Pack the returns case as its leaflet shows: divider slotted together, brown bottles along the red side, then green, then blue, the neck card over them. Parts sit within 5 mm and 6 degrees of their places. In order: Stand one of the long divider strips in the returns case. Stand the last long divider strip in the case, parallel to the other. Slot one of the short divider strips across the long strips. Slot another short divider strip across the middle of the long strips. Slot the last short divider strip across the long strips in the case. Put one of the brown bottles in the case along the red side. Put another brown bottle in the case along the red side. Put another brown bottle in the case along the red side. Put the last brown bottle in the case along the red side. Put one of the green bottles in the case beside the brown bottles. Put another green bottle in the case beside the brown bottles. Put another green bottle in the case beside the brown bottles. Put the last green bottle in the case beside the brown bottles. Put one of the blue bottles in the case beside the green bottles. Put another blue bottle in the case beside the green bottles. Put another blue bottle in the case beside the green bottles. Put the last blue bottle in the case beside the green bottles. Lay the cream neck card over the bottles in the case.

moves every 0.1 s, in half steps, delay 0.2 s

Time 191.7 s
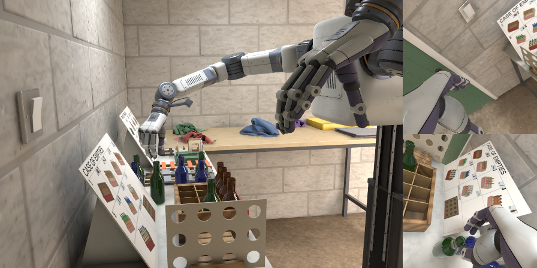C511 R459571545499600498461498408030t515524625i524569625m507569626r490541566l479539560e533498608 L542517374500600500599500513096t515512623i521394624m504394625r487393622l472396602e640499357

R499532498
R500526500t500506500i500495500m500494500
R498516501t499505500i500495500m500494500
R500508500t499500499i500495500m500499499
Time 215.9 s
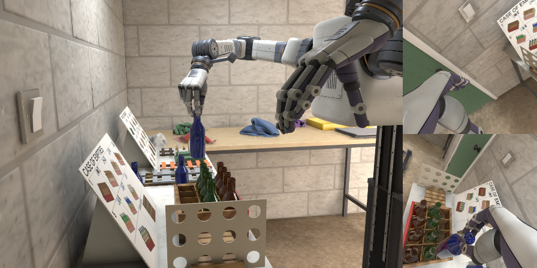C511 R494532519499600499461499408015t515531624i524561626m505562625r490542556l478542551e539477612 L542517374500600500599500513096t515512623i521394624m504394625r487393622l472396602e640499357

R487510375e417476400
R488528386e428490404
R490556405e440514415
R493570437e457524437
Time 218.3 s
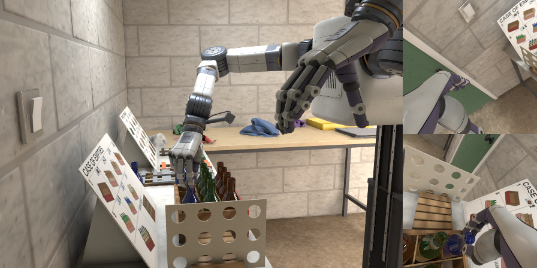C511 R491576481501600497461497408016t515531624i524561626m505562625r490543556l478542551e512494579 L542517374500600500599500513096t515512623i521394624m504394625r487393622l472396602e640499357

R500502500t500496500i500505500m500505500
Rt500494500i500509500m500507500r500500503l500500503
Rt500496500i500506500m501504500r500499504l500499503
Rt500498500r500499507l501498506
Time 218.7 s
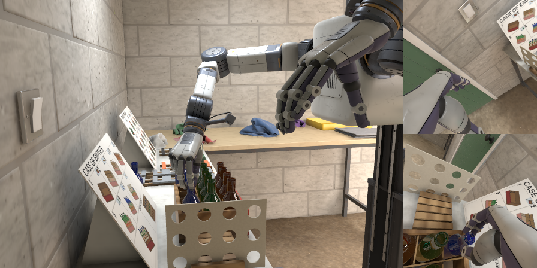C511 R491576481501600497461497408024t515527624i524565626m505566625r490542556l478542551e512494579 L542517374500600500599500513096t515512623i521394624m504394625r487393622l472396602e640499357

R500490503l500499503
R498474504r500499504l500500503
R484458518500506500500r500500502l500500502
R463448543500518500500r500500502e516460533
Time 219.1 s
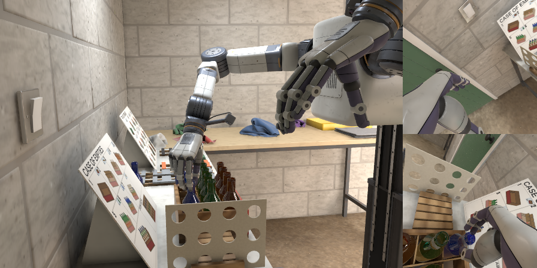C511 R491575482501600497461497408031t515524624i524570626m506569625r490541563l478540557e512493580 L542517374500600500599500513096t515512623i521394624m504394625r487393622l472396602e640499357

R442460572501528502500
R428482589501532502500l500500501
R423502595502534499500
R420508598502536499500
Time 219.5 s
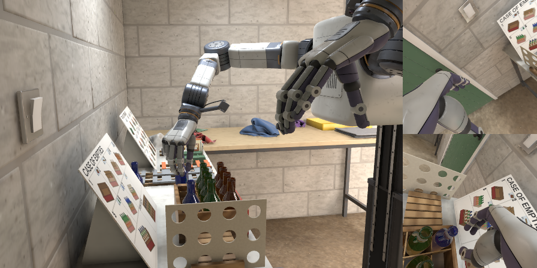C511 R482566492500600497449497414031t515524624i524570626m506569625r490540565l478540558e517488589 L542518374500600500599500513096t515512623i521394624m504394625r487393622l472396602e641499357

R420508598501536502500l501499501e523500532
R421506594501536502500 Le499506498
R420504595501536502500
R421504597503536500500
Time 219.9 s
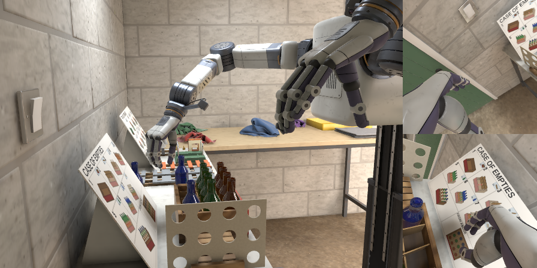C511 R466568512499600497429498430031t515524624i524570626m506569625r490540566l479539560e522488597 L542518374500600500599500513096t515512623i521394624m504394625r487393622l472396602e640501357

R422510598503536500500
R423506593501534502500
R433506579501530502500
R451504557501522502500
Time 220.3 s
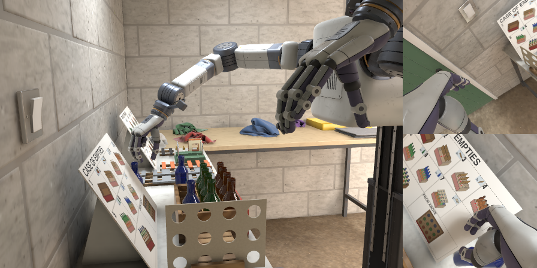C511 R449569532499600499413498450031t515524624i524570626m506569625r490540566l479539560e524489599 L542517374500600500599500513096t515512623i521394624m504394625r487393622l472396602e640500357

R474502531500512500500
R490500513
hold
hold
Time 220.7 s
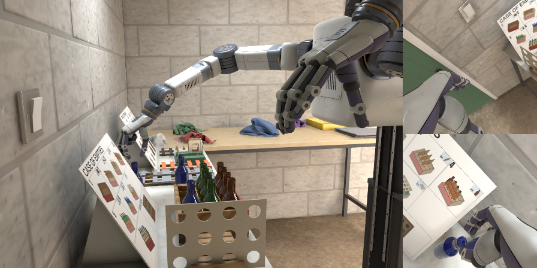C511 R440570542499600499407498462031t515524624i524570626m506569625r490540566l479539560e524491599 L542517374500600500599500513096t515512623i521394624m504394625r487393622l472396602e640500357

R500510497
R500520497e491502492
R499530498503500500500
R499534498t500505500i500494499m500496500
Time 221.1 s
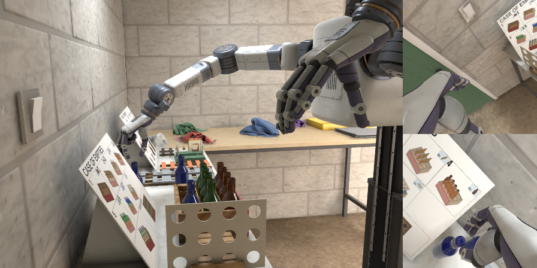C511 R440571542499600499407498462031t515524624i524570626m506569625r490540566l479539560e524491599 L542517374500600500599500513096t515512623i521394624m504394625r487393622l472396602e640500357

R502534499
R500526500i500494500m500496500
R500516500t500504500i500496500m500496500
R500508500t500504500i500496500m500496500
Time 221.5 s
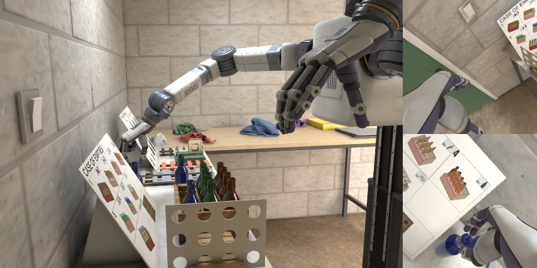C511 R440577542498600500407499462023t515528624i524565625m506566625r490540566l479539560e522494597 L542518374500600500599500513096t515512623i521394624m504394625r487393622l472396602e640500357

Ri500495500m500496500
Rt501504499i499498500m500499500
Rt502514496i498494498m500495498r500500498l500500498
Rt503523492i498490496m499491496r500500497l500500497
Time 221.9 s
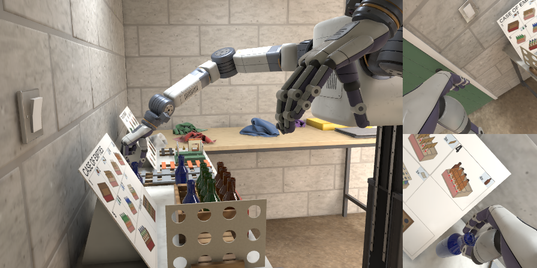C511 R440579542498600500407498462018t515529625i524561626m506563625r490540566l479539560e522494597 L542517374500600500599500513096t515512623i521394624m504394625r487393622l472396602e640500357

Rt503524491i498488496m499489495l501500497
Rt503525491i498487496m499488495r500500497l501501497
R498498501i498487495r500500497
R498482501l500500498
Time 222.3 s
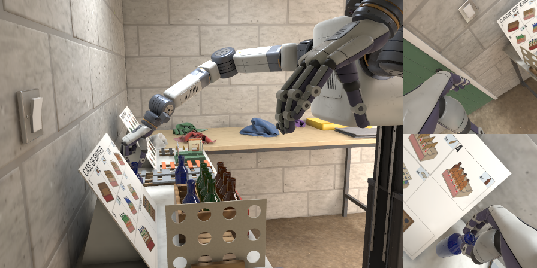C511 R440579542498600500407498462015t515532624i524561625m506562625r490540563l479539557e522494597 L542517374500600500599500513096t515512623i521394624m504394625r487393622l472396602e640500357

R498458501t502524491r500500497l500500498
R499418498
R502388499r499501497l500501498e519448521
R502370499e517444517
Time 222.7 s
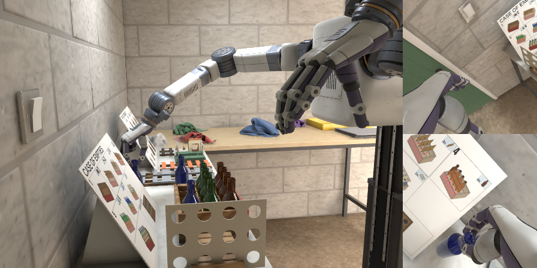C511 R440574542498600500407499462015t515531624i524561625m505562625r491540559l479540554e524491599 L542518374500600500599500513096t515512623i521394624m504394625r487393622l472396602e640500357

R505370496e517448515
R515376483499496498500i498488496r500501499l500501499e517450512
R532394469499490498500e519456511
R557426444500478500500
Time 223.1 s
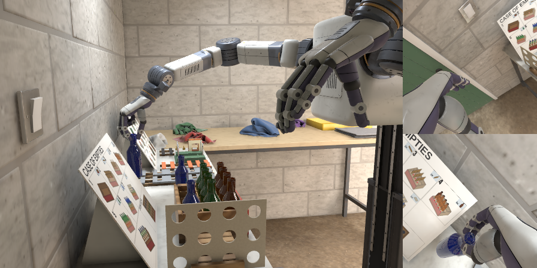C511 R441548542498600500407498462015t514531624i524561625m505562625r490541557l479541552e527480602 L542517374500600500599500513096t515512623i521394624m504394625r487393622l472396602e640499357

R580464423500468500500r500501499l500501499
R591494412500462500500
R594504409499462498500e497496497
R594508409499462498500e491492489
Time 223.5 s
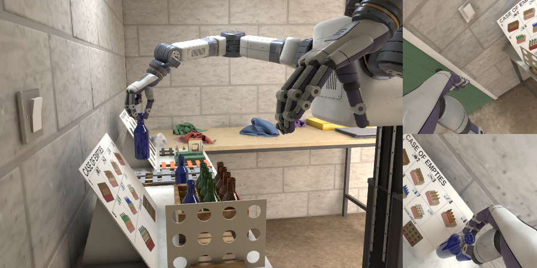C511 R454535529498600499415498447015t514532624i524561625m506562625r490542556l478542551e530476604 L542517374500600500599500513096t515512623i521394624m504394625r487393622l472396602e640500357

R594506409499464498500
R594508409500464500500
R592510411500464500500
R580526423499470498500e474502467
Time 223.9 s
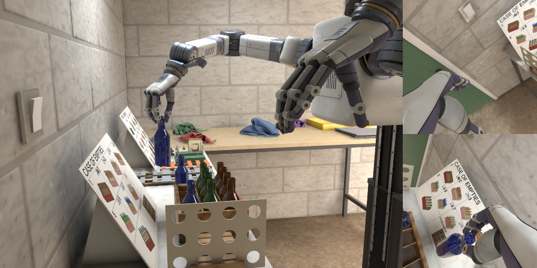C511 R473536511498600499432498427015t514532624i524561625m506562625r490542556l478542551e527475601 L542517374500600500599500513096t515512623i521394624m504394625r487393622l472396602e640499357

R564544439499476498500e472508466
R536554466499486498500
R513548487499494498500
R501530502
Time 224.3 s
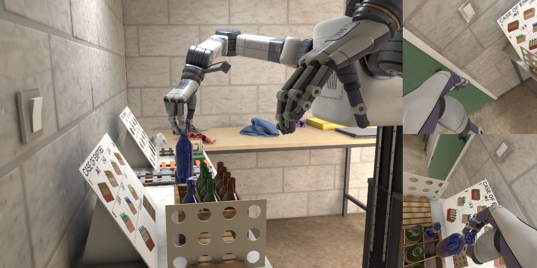C511 R488543496499600499448498414015t514532624i524561625m506562625r490542556l478542551e522477595 L542517374500600500599500513096t515512623i521394624m504394625r487393622l472396602e640499357

hold
hold
hold
hold
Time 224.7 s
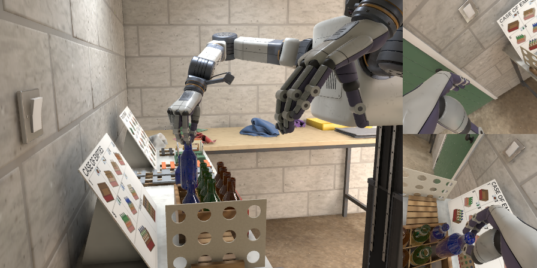C511 R489548496499600498449498414015t514532624i524561625m506562625r490542556l478542551e522479595 L542517374500600500599500513096t515512623i521394624m504394625r487393622l472396602e640499357

R500516497
R500534497
R500548497
R499552498
